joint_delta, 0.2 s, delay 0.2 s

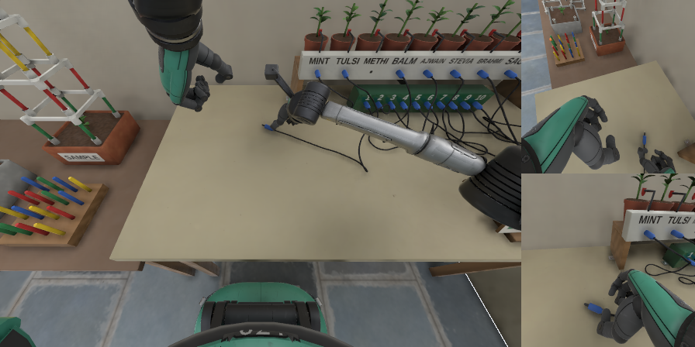R joints 77 37 -75 101 -150 69 -72, 630 -51 40, 25 46 -85, 87 -50 -1, 14, tips 17 26 106, 17 68 108, 6 43 74, -10 41 66, -22 39 60. L joints 116 42 -82 119 -99 103 -1, 499 85 223, 49 -47 -73, -4 -86 52, 14, tips 17 -26 107, 17 -68 107, 6 -43 74, -10 -40 66, -21 -39 60. Torso joints 177. Base. Head 0 43. Camera 171 0 410, 57 0 -82, 0 -100 0

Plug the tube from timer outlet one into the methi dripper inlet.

R482445479440455492533500t500501499i499500500m500500500r500499500l500500500 L500499500500500501501501t500501500i500500500m500500500r500500500l500500500 B500500500
